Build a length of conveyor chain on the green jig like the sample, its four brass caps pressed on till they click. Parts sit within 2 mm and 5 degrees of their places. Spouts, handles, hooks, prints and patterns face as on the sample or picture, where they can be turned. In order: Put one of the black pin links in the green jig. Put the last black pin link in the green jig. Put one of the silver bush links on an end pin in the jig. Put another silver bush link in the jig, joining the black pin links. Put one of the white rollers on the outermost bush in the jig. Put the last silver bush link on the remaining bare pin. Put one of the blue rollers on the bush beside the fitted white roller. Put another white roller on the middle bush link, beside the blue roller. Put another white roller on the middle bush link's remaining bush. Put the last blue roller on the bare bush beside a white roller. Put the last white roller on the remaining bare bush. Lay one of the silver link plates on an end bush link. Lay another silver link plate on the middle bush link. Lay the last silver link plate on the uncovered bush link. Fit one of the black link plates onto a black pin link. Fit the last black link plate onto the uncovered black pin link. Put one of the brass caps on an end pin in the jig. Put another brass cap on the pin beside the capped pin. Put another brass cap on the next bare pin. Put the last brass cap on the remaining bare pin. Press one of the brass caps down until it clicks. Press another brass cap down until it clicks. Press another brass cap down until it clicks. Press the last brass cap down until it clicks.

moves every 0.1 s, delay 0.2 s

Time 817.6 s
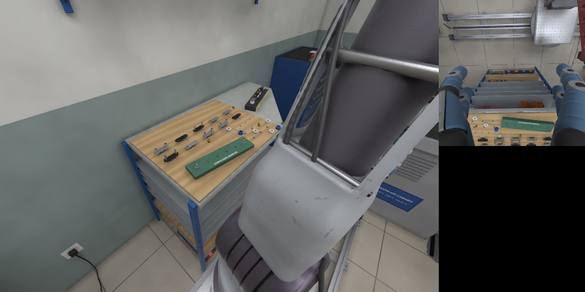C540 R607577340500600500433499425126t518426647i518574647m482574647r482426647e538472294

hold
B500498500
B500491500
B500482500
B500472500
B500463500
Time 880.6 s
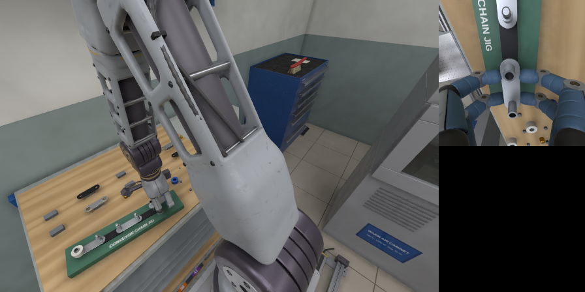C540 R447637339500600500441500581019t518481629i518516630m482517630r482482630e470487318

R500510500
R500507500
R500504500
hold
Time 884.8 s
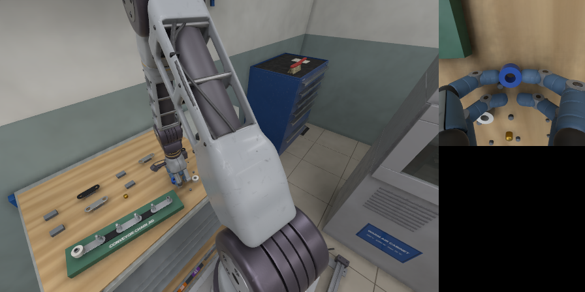C540 R454647373500600500439500580024t518479629i518519629m482512626r482488626e475499340

R496470494t500508497i500489496m500498501r500502501
R491461488t500506498i500491497m500502502r500498502
R484462478t500504499i500492498m500505503r500495503
R479469469t500503499i500494499m500506503r500494503
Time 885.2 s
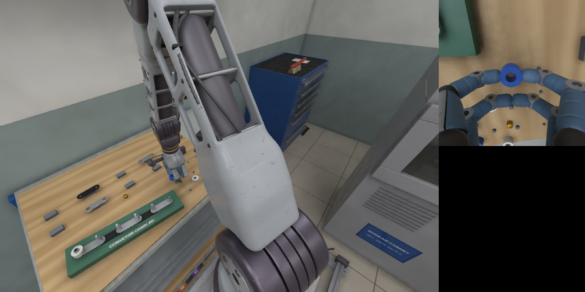C540 R453638371500600501439499580023t518480630i518519630m482507626r482493626e477494336

R473478461i500495498m500505502r500495502
R470485456t500502499i500495498m500504502r500496502
R467492454i500496498m500503501r500497501
R467496453t500502499
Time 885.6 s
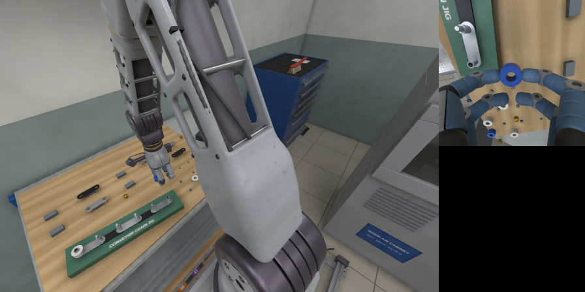C540 R442625355500600501439499580024t518479631i518520631m482513629r482487629e477484317

R467500453t500502499i500497499m500502501r500498501
R468500453
R467501453
R467502453t500501499m500501500r500499500
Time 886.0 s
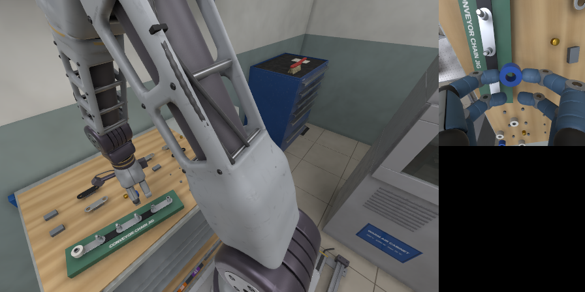C540 R428624335501600501439499580025t518479631i518520631m482516630r482484630e470483307

R468505454
R471508458
R479511470t500503499i500496498m500499499r500501499
R489513484t500504499i500494498m500497499r500503499
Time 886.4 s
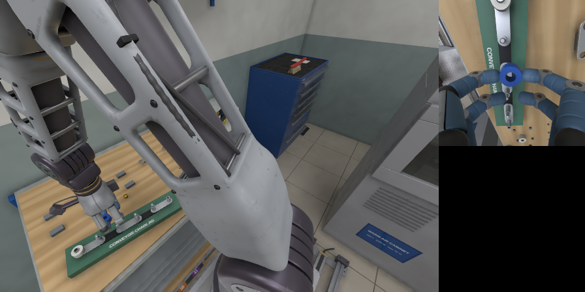C540 R414626316501600501439499580025t518478631i518520631m482517630r482483630e462485297

R496509494t500505498i500494497
Ri500493497m500497499r500503499
Rt500504498i500494497m500499499r500501499
Rt500503499i500495498
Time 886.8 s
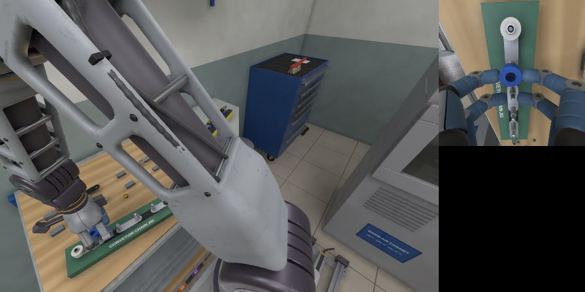C540 R411630311500600501439499580024t518479631i518519631m482514629r482486629e457487296

R500500500499499500500t500502500i500496499m500502501r500498501
R500501501
Rt500502499m500503501r500497501
R500502501t500502499i500497499m500502501r500498501
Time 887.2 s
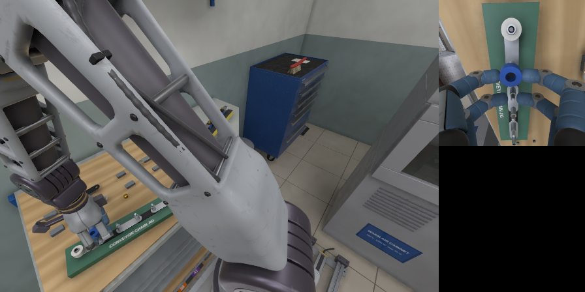C540 R411630311500600500439500579025t518479631i518520631m482515629r482485629e457487296

R500503501
R500508501
R500511500
R500511500
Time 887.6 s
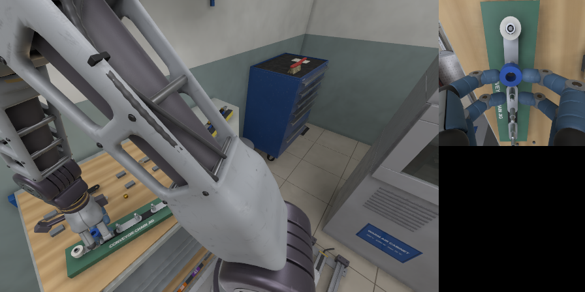C540 R411631312500600500439500579025t518479631i518520632m482516630r482484630e457488297

R500508500
R500508500
R500508500
R500508500
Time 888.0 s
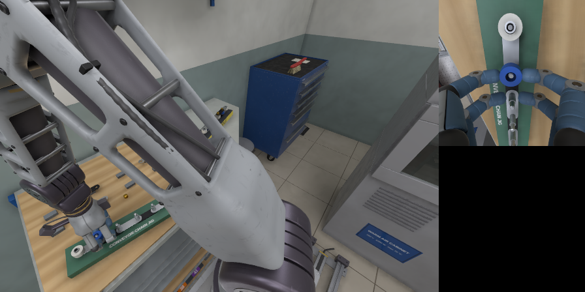C540 R411635312500600500439500579025t518479631i518520632m482516630r482484630e454490298

R500508500
R500507500
R500504500
R500502500
